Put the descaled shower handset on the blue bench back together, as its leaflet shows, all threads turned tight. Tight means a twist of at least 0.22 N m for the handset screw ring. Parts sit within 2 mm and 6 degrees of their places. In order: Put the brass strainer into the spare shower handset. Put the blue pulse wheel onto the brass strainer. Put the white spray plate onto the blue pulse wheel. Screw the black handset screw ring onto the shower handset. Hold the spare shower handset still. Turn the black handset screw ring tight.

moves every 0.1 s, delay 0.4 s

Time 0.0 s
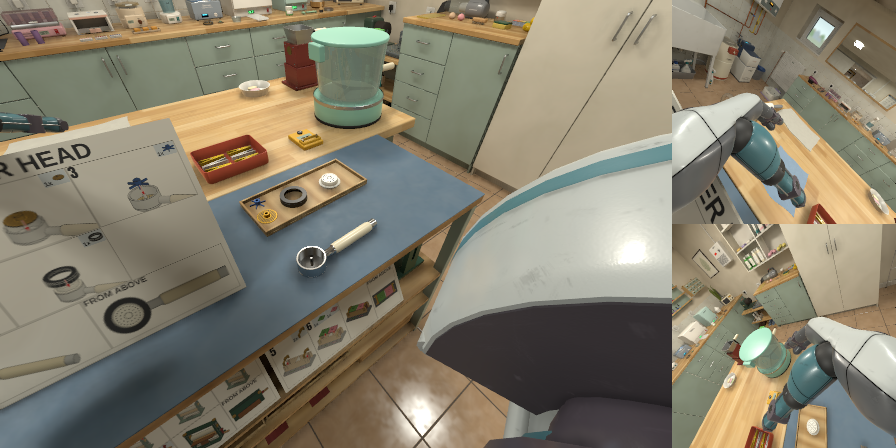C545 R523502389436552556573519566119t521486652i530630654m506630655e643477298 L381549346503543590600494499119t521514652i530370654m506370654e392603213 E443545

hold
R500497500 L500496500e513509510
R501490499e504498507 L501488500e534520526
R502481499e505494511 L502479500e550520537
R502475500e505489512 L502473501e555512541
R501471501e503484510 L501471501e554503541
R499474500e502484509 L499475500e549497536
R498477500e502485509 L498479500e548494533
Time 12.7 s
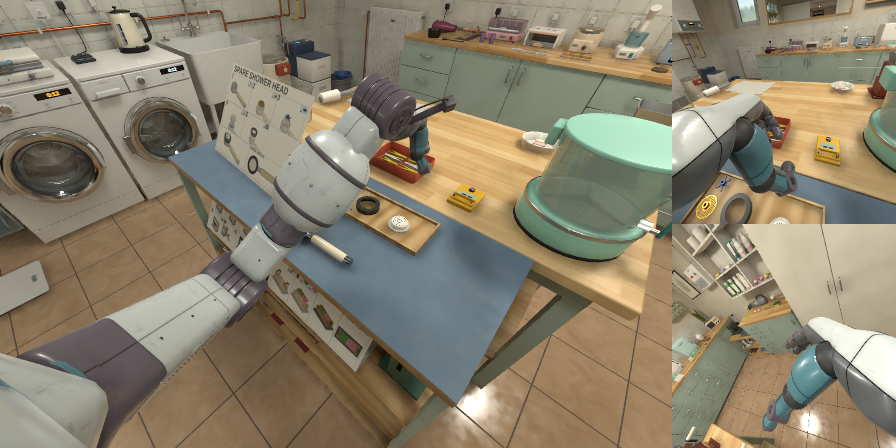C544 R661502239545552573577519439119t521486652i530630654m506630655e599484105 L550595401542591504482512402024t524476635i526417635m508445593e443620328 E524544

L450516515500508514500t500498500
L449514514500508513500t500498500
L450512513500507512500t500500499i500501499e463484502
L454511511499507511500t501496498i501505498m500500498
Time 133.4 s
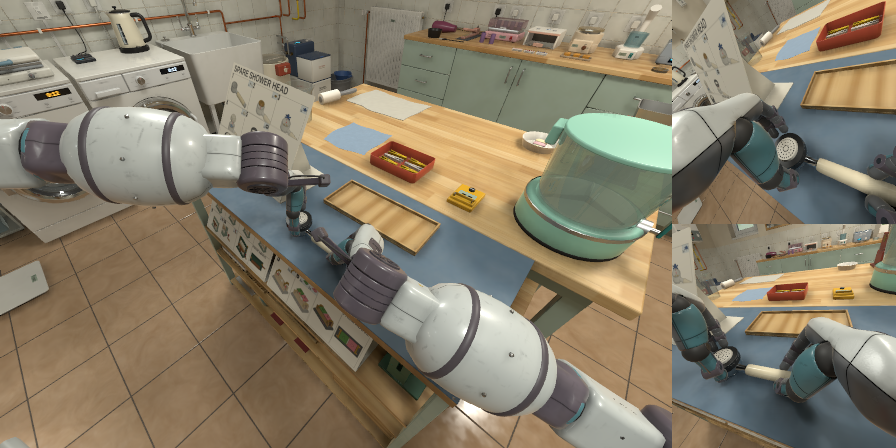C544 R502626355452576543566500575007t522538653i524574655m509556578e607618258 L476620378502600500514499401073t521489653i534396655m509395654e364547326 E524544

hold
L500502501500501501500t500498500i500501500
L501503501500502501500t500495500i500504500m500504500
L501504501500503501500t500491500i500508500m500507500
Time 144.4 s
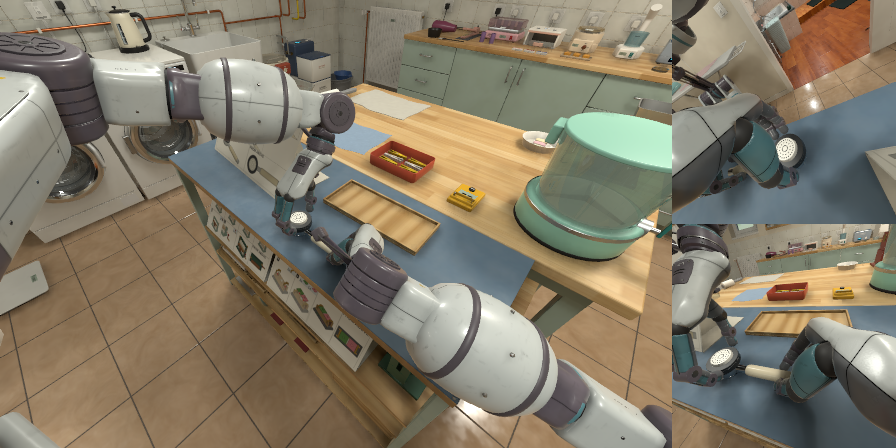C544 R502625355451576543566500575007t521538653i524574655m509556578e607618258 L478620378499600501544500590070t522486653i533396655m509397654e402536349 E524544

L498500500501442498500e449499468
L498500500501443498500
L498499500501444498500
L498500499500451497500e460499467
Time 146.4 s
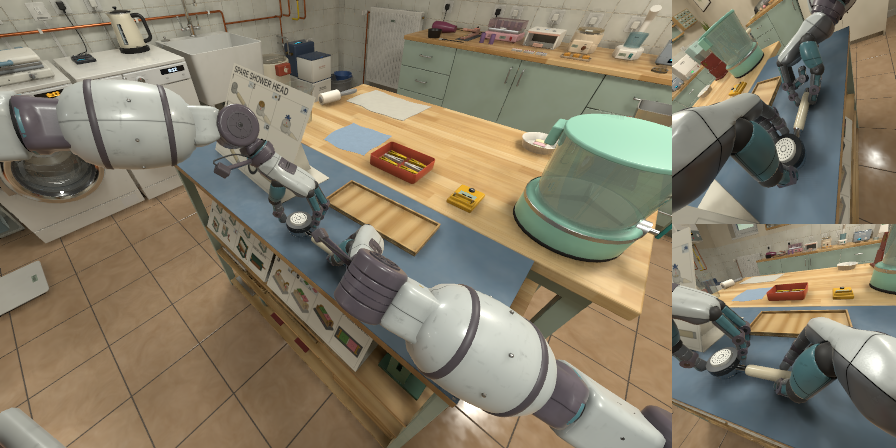C544 R502626355452576543566500575007t521538653i524574655m509556578e607619258 L477622379500600501401500514060t522483653i534402655m509403655e363539325 E524544

L502501500499540501500
L502501500499536501500m500509499
L501501500500523501500e523498514
hold
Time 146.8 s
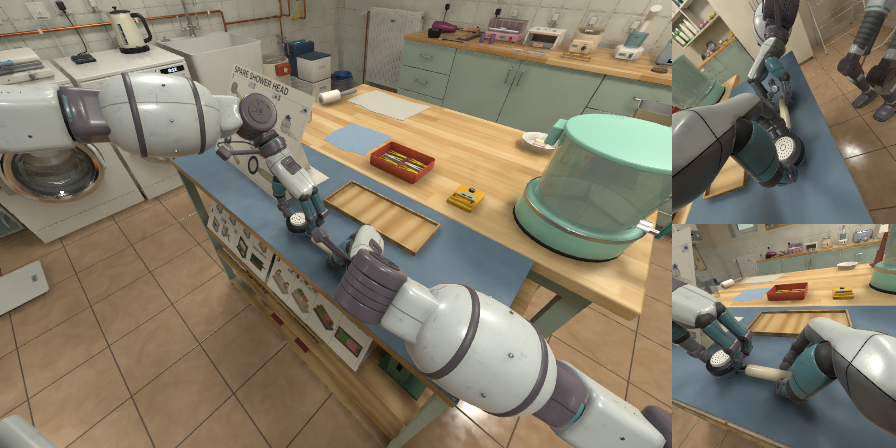C544 R502626355452576543566500575007t521538653i524574655m509556578e607619258 L477622379501600501421500561058t522481653i534402654m509403654e373540334 E524544

hold
hold
L501501501500516501500
L501501500500532501500
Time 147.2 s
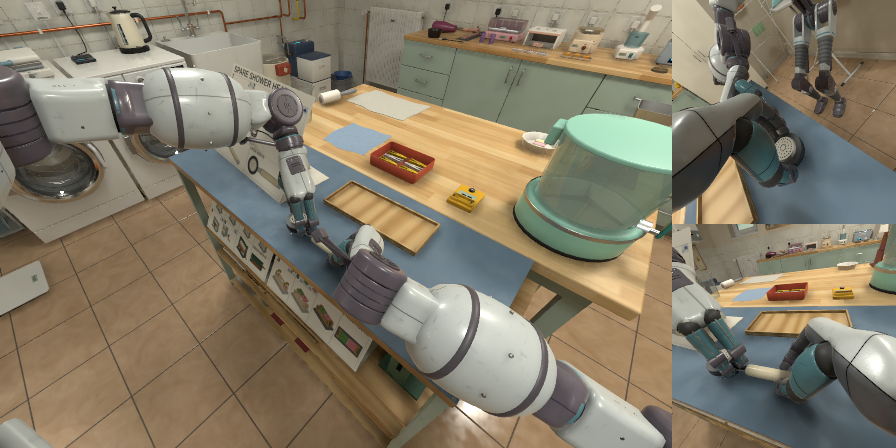C544 R502626355451576543566500575007t521538653i524574655m509556578e607619258 L478622379501600500459500591058t522481653i534402654m509404654e385539341 E524544

L502501500500536501500e528498514
L501501500500529501500
L500500500500518501500
Lt496479497
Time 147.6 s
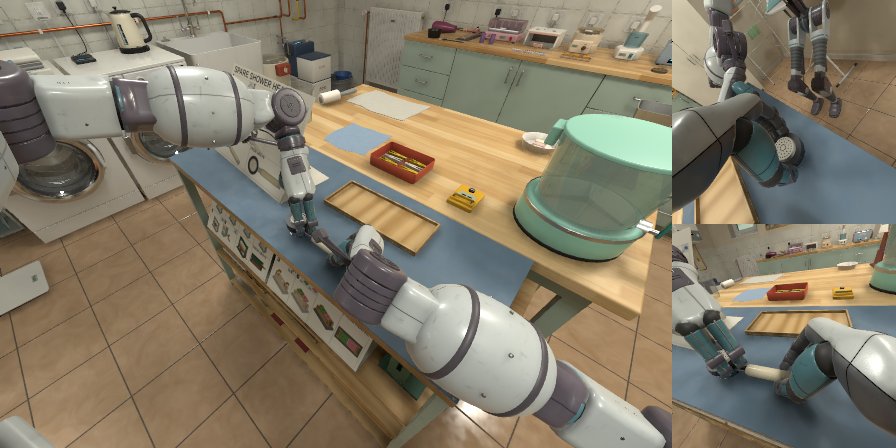C544 R502626355452576543566500575007t521538653i524574655m509556578e607619258 L478622379500600500465500594058t522481653i534402654m509404654e388540343 E524544

hold
hold
L500501500500513500500e509496504
L500501500500525500500t494479497i500511499
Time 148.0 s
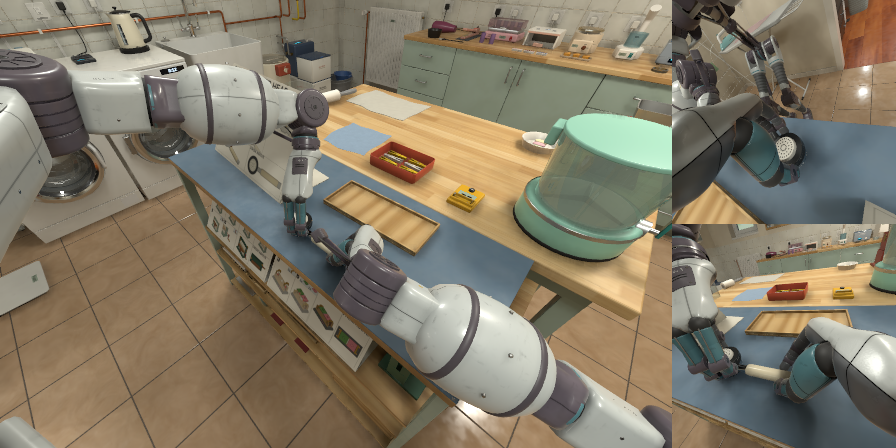C544 R502626355451576543566500575008t522537653i524574655m509556578e607619258 L478622379500600500504500600058t525481653i533402655m509405654e396539347 E524544

L501501500500528500500
L500501499500523501500
L499501499500514501500
L498501500500507501500
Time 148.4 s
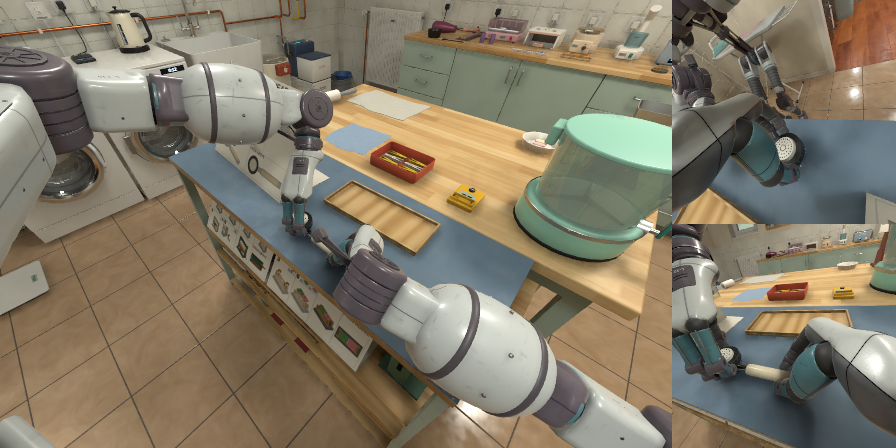C544 R502626355451576543566500575008t522537653i524574655m509556578e607618258 L478622379501600500515500599058t525481653i533402655m508405654e397538347 E524544

hold
hold
L499501500500503500500t497475495i499512498m501508498
L499501500500507500500t497469494i499515498m501511497e503497501
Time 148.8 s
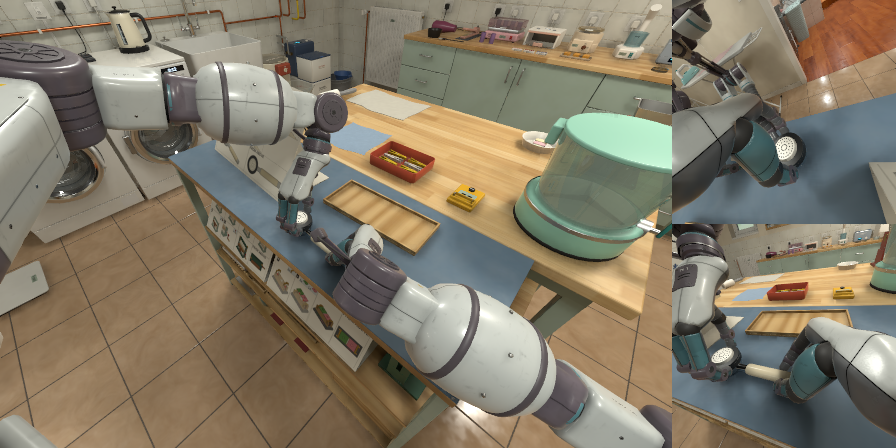C544 R502626355451576543566500575008t522537653i524573655m509556578e607619258 L478621378500600500539500592058t522482653i534402655m508405654e402538349 E524544

L499501499500513500500t497468493i499516498m501512497
L499500499500517501500
L500500499500519500500
L500501500500518500500e506496502
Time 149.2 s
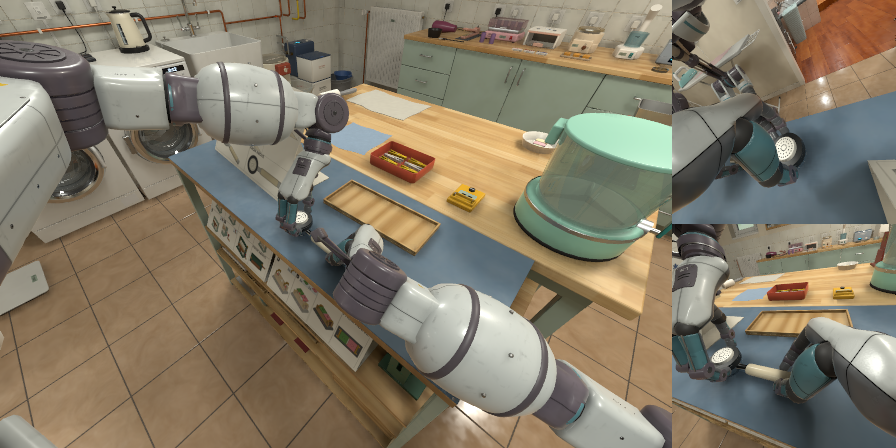C544 R502626355451576543566500575008t522537653i524573655m509556578e607619258 L478622379500600500543500590057t522482653i534403655m508405654e402538349 E524544

L499501500500512500500
L498500500
L498500501501503501500
hold
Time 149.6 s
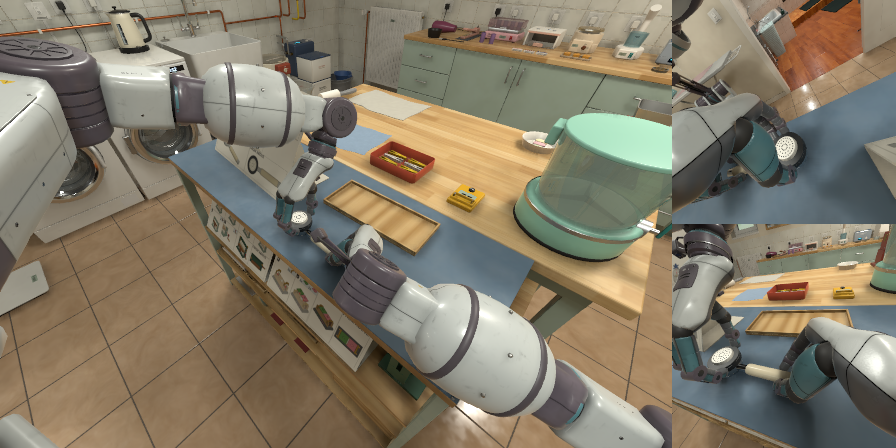C544 R502626355451576543566500575008t523536653i524573654m509556578e607619258 L478622378501600500560500580056t521481653i534402655m508406654e404537350 E524544

hold
R501499501t498511497i501491497 L499499501500501500500t498476496i499513498m501507498
Rt499504499i500497499 L501498501500500500500t499492499i500504499m500502499
Rt500499500i500501500 Lt500501500i500499500m500499500
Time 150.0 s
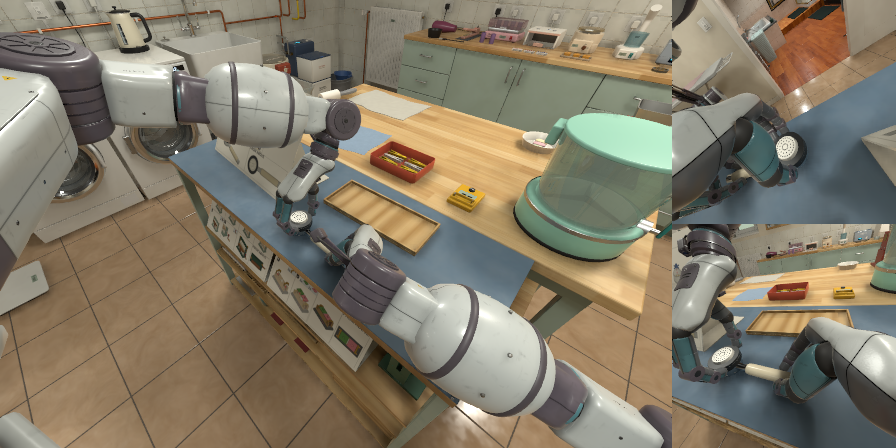C544 R501626355451576543566500575008t523536653i524573654m509556578e607619258 L478622378500600500564500576056t522481653i534402655m508407654e405536350 E524544

R501498500 L500496501
Ri500501500 L500490500i500499500m500499500
R500497500t500500499i500501500 L500482500t499500500m500499500
R501492499t500497500i500503500 L499472499t500502500i500497500m500497500e497486498
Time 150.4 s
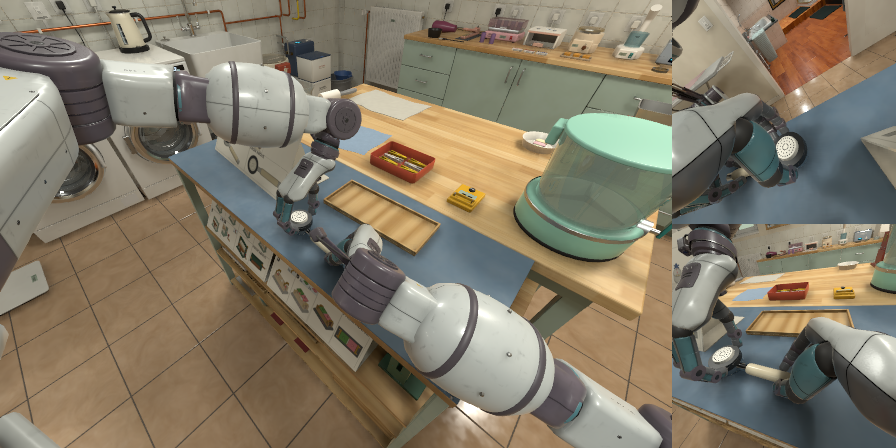C544 R501626355451576542566500575010t523535654i524573654m509556578e607619259 L479621378500600500563500577058t522482653i534401655m508406654e406536350 E524544

R503484497t500494500i499509500m500498503 L497465497t500506500i500494500m500492500e493480496
R508473493t499492500i498512500m500500505e508489505 L492459492t500508500i500491500m501489500e490469493
R513467488t499491500i498513500m500499506e512487504 L488461487t500507500m501490500e485471490
R517460485t499490500i498512500m500500507e517483501 L488466487i500497500e485479491
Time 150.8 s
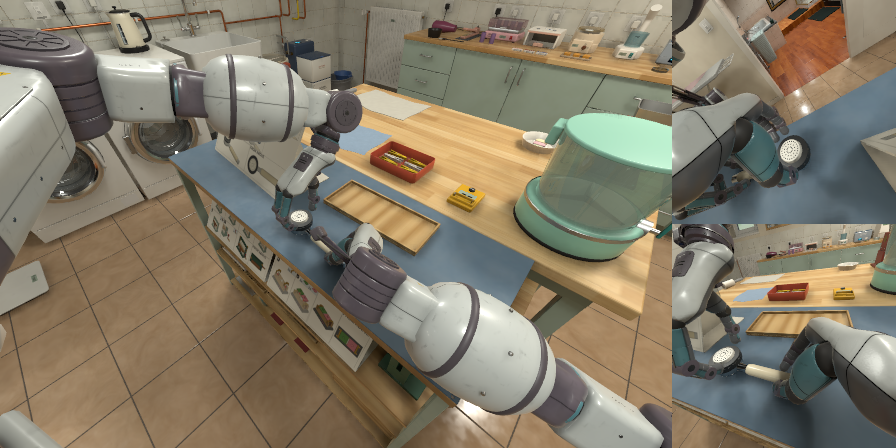C544 R502625355451576542566500575011t523534653i524575654m509556578e607618259 L479616378500600500564500577060t522483653i534400655m508405654e405535350 E524544

R519463482t499492500i499510500m500500507e517484499 L491479490e488491494
R517470485t500496500m500500507e515486499 L495490496
R513480490t500499500m500499505e511490499 L499497499
R506490495e505495500
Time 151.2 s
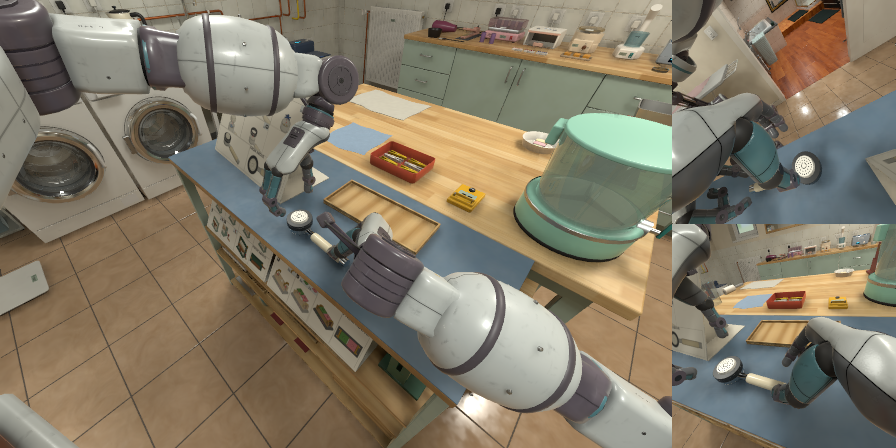C544 R506614352451576543566500575027t522525653i522588655m509555584e610615260 L475600375500600501564499576078t521491653i534391655m509393654e401524347 E524544

R502496499e501497500
Re500499501
hold
hold
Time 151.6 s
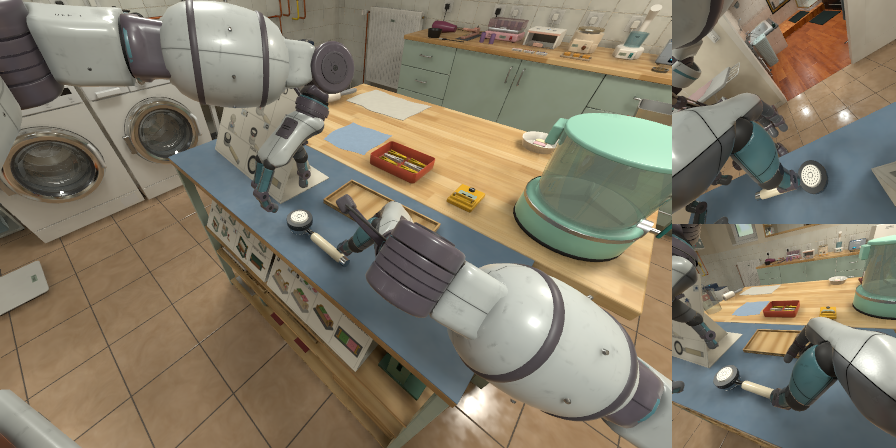C544 R512602346451576543566500575036t521519653i521596655m509554592e616609259 L474596373500600500564500576080t521492653i534392655m509392654e397522345 E524544

hold
hold
R500499501
hold
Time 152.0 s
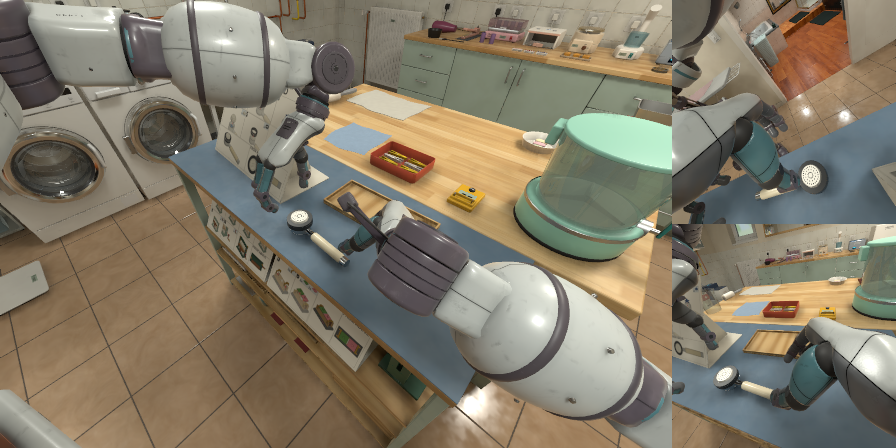C544 R512602346451576543566500575035t521519653i521596655m509554592e616609260 L474596373500600500564500576080t521492653i534392655m509392654e398522346 E524544

hold
hold
hold
hold
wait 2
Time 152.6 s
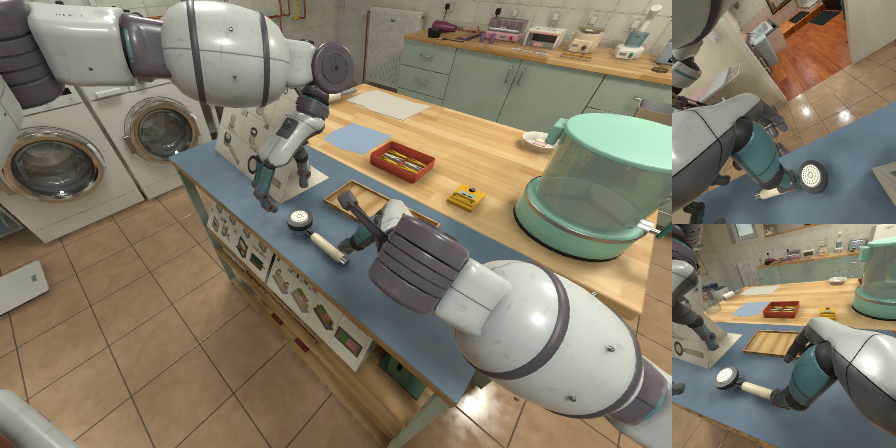C544 R512602346451576542566500575035t521519653i521596655m509554592e616608260 L474596373500600500564500576080t521492653i534392655m509392654e398522346 E524544

hold
hold
hold
hold
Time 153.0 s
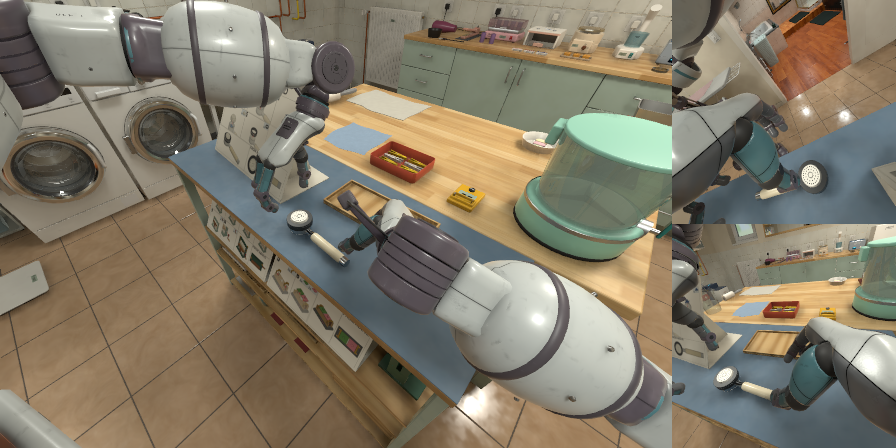C544 R512602346451576542566500575035t521519653i521596655m509554592e616608260 L474596373500600500564500576080t521492653i534392655m509392654e398522346 E524544

hold
hold
hold
hold
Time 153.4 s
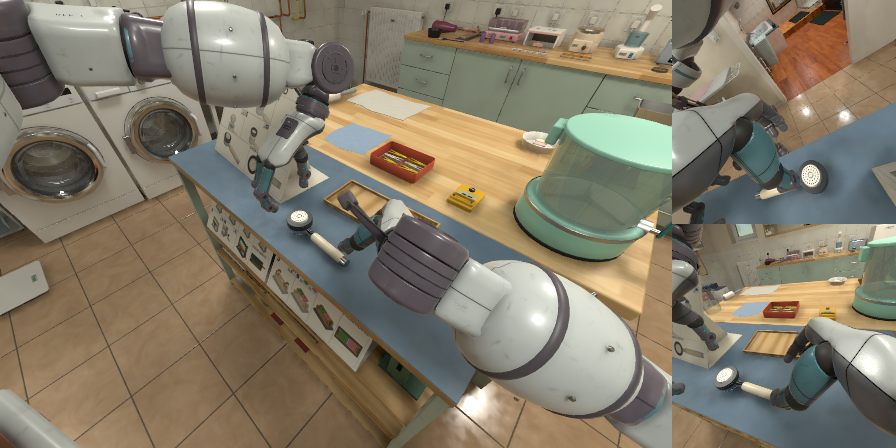C544 R512602346451576542566500575035t521519653i521596655m509554592e616608260 L474596373500600500564500576080t521492653i534392655m509392654e398522346 E524544

done
